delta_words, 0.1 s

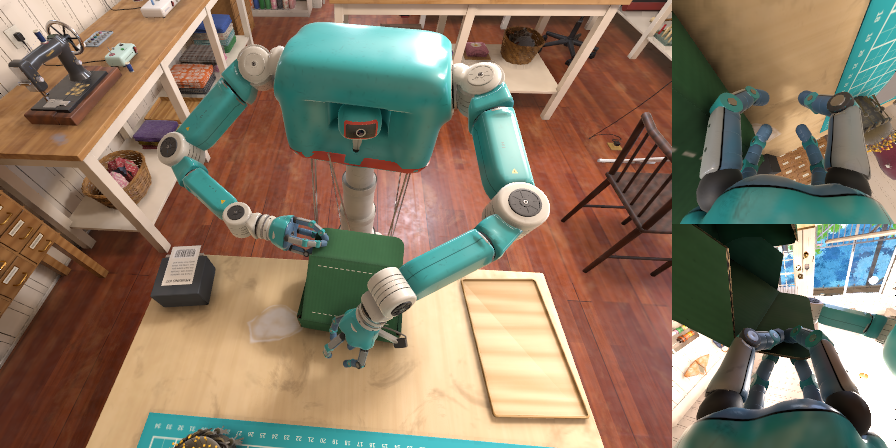R -43 605 384, 95 1 -30, 20 -77 60, 2, tips 0 -7 122, 7 0 122, 0 8 123, -6 0 122. L -5 712 173, -44 86 -25, 47 -2 -89, 46, tips 0 30 123, 30 0 123, 0 -30 123, -30 0 123. Base. Camera 1683, -2 81 58, 100 2 0

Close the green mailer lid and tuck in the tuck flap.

R down 4 near 4 tipnear 10 tipleft 2 close 2t500524481i463500459m500463461r536500461 L left 1 away 1 tipaway 0 open 1i502500500m500500500r499500501 B500500500
